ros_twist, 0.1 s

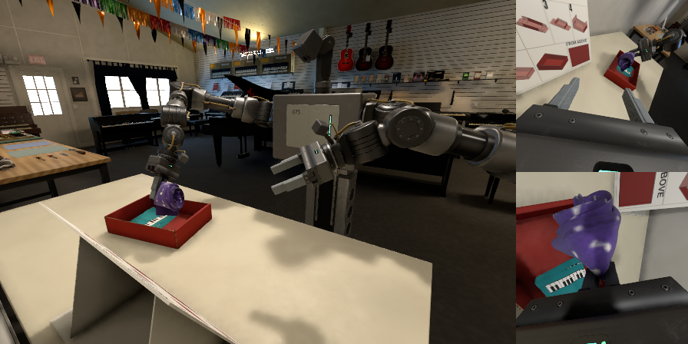R 625 -297 946, 54 18 -82, 78 25 57, 10. L 533 120 1067, 47 -78 -42, -78 -58 21, 79. Base. Camera 980 424 1254, -74 -60 -30, -62 78 -2

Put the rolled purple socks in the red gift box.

right_twist: {linear: {x: 0.008, y: -0.006, z: -0.054}, angular: {x: 0.07, y: -0.17, z: 0.00}}
right_gripper: {position: 0.008}
left_twist: {linear: {x: 0.003, y: 0.021, z: -0.027}, angular: {x: 0.39, y: -0.37, z: -0.20}}
left_gripper: {position: 0.081}
cmd_vel: {linear: {x: 0.000, y: 0.000}, angular: {z: 0.00}}
